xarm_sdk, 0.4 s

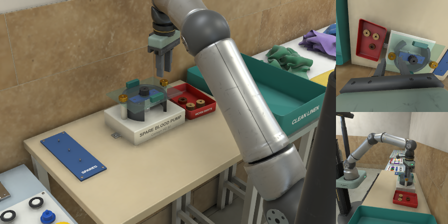R 635 -181 161, 0 0 -100, -31 95 0, 34. Camera -239 576 710, 64 -57 -52, -66 -75 1
arm.set_servo_cartesian([634.8, -180.8, 161.5, 179.8, 0.1, -162.0])
arm.set_gripper_position(266)

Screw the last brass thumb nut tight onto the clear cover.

arm.set_servo_cartesian([629.7, -179.5, 210.1, 179.9, 0.0, -115.1])
arm.set_gripper_position(726)
